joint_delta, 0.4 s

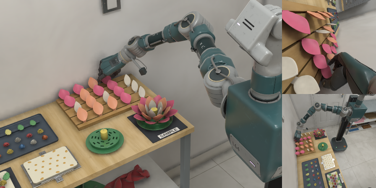R joints 70 110 -113 60 4 26 49, 215 -831 45, 11 -58 -81, 99 16 2, 34, tips 15 13 124, 15 80 126, 7 44 74, -10 40 66, -22 39 59. Torso joints 663. Base. Camera 659 681 1035, -30 -76 -57, -91 40 -5

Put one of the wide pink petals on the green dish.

R502499498500501499499489t500507500i500493500m500499500r500500501l500500500 B500500500
